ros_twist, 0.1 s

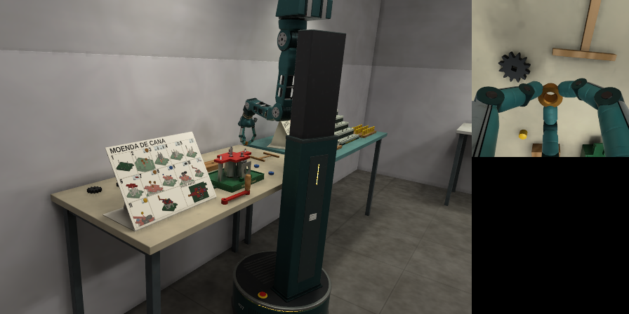R 430 -22 104, -1 -2 -100, -98 20 0, 22, tips 0 -19 151, 17 10 151, -17 10 151. Base. Camera -1232 1175 576, 80 -54 -27, -55 -83 4

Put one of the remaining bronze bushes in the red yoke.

twist: {linear: {x: -0.136, y: 0.163, z: 0.077}, angular: {x: -0.04, y: 0.02, z: 0.29}}
gripper: {position: 0.007}
thumb: {thumb_x: 0.000, thumb_y: 0.000, thumb_z: 0.000}
index: {index_x: 0.000, index_y: 0.000, index_z: 0.000}
middle: {middle_x: 0.000, middle_y: 0.000, middle_z: 0.000}
cmd_vel: {linear: {x: 0.000, y: 0.000}, angular: {z: 0.00}}
